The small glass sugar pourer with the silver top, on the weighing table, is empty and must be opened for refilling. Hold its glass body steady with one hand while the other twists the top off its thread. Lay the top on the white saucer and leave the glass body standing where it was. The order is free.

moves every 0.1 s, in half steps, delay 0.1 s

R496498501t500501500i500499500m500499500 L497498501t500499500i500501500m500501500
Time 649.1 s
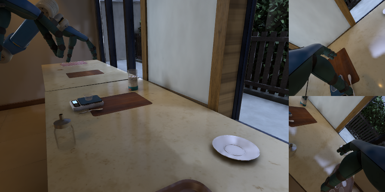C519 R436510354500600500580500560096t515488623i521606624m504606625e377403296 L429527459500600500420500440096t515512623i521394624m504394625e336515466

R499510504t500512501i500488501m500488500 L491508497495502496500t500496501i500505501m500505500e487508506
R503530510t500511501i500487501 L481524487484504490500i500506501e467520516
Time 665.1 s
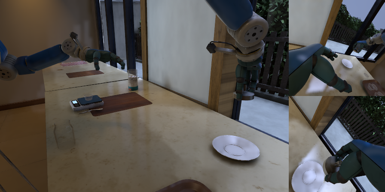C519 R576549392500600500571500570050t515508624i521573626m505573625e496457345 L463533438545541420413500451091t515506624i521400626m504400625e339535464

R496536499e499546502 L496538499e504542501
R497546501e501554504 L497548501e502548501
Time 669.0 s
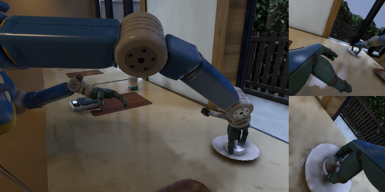C519 R575598392501600500572499570050t515508624i521573626m505573625e496506345 L463576437545541420413500451091t515506624i521400626m504400625e339578464

hold
hold
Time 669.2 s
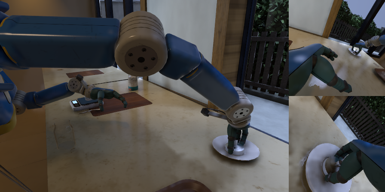C519 R575598392500600500572500570050t515508624i521573626m505573625e496506345 L463576438545541420413500451091t515506624i521400626m504400625e339578464

R497496501
hold
Rt505543490i499474492m500485495
Rt502520498i499488497m500493498
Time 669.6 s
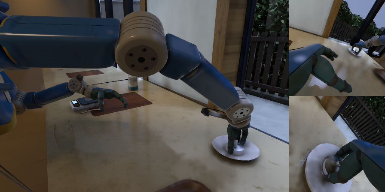C519 R575598392500600500572500570050t515508624i521573626m505573625e496506345 L463576437545541420413500451091t515506624i521400626m504400625e339578464

R496494499t500499500i500501500m500501500
R498492499t499497500i500502500m501503500
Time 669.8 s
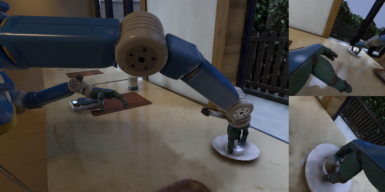C519 R575598392500600500572500570050t517508625i521574626m504573625e496506345 L463576438545541420413500451091t515506624i521400626m504400625e339578464

R498492499t499496499i500504500m501505500
R498490499t499492499i500515499m500514500
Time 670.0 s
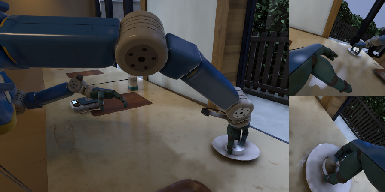C519 R575598392500600500571500570055t516505624i521575626m504575625e496506345 L463576438545541420413500451091t515506624i521400626m504400625e339578464

R496488501t499494499i500515499m500513500
R496472499t499499500i500510500
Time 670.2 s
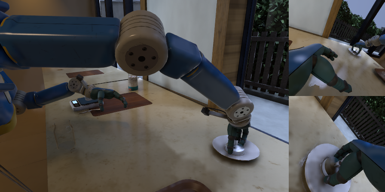C519 R575597392500600500571500570062t516503624i521580626m505580625e496506345 L463576438545541420413500451091t515506624i521400626m504400625e339578464

R494450498t500504501i500503500m500503500
R491424497t500505501i500499500
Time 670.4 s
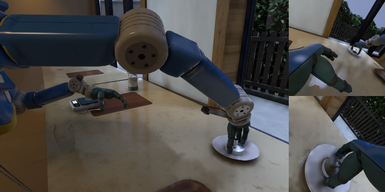C519 R575596392500600500571500570074t515499624i521590625m505588625e496504344 L463576437545541420413500451091t515506624i521400626m504400625e339578464

R482408496
R471410492t500502500
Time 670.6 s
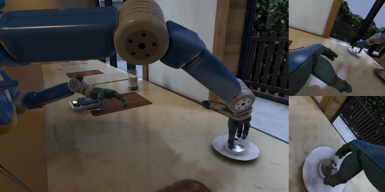C519 R575590392500600500572500570071t515503624i521589625m505589625e495498343 L463576438545541420413500451091t515506624i521400626m504400625e339578464

R459422490
R463448490t500501500
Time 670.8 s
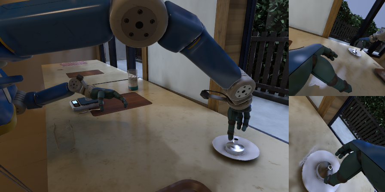C519 R573581391501600500572499570069t515504625i521589625m505589625e494490341 L463576438545541420413500451091t515506624i521400626m504400625e339578464

hold
R494492498
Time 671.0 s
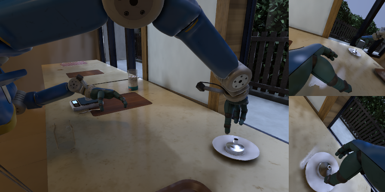C519 R569576390501600500572499570069t515505624i521589625m505589625e493482338 L463576438545541420413500451091t515506624i521400626m504400625e339578464

hold
hold
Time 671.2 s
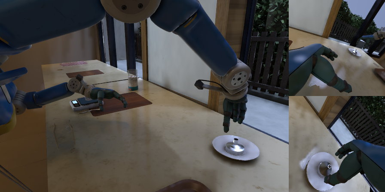C519 R569575390501600500572500570069t515505624i521589625m505589625e492482338 L463576438545541420413500451091t515506624i521400626m504400625e339578464

hold
hold
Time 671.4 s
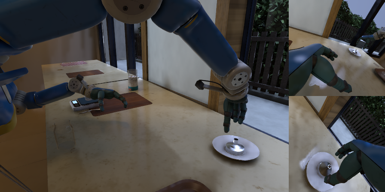C519 R569575390500600500572500570069t515505624i521589625m505589625e492482338 L463576438545541420413500451091t515506624i521400626m504400625e339578464

hold
hold
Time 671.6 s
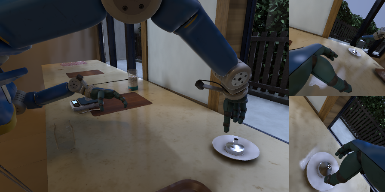C519 R569575390500600500572500570069t515505624i521589625m505589625e492482338 L463576437545541420413500451091t515506624i521400626m504400625e339578464

hold
hold
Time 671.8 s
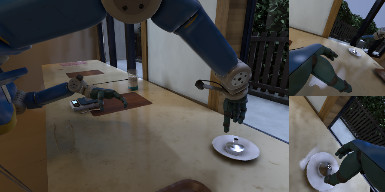C519 R569575390500600500572500570069t515505624i521589625m505589625e492482338 L463576437545541420413500451091t515506624i521400626m504400625e339578464

hold
hold
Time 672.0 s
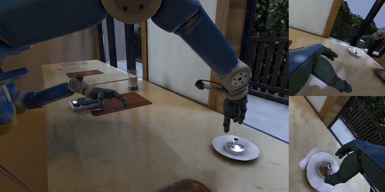C519 R569575390500600500572500570069t515505624i521589625m505589625e492482338 L463576438545541420413500451091t515506624i521400626m504400625e339578464

hold
hold
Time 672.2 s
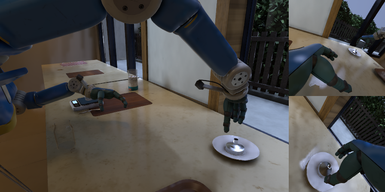C519 R569575390500600500572500570069t515505624i521589625m505589625e492482338 L463576437545541420413500451091t515506624i521400626m504400625e339578464

done
